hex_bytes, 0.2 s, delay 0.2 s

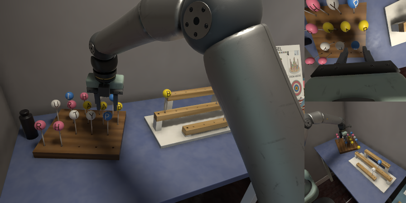R -134 382 572, -4 99 14, 100 4 6, 46. Base. Camera 543, 3 52 85, 100 -6 0

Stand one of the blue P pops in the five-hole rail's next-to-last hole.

8058018DB800800800961800800800
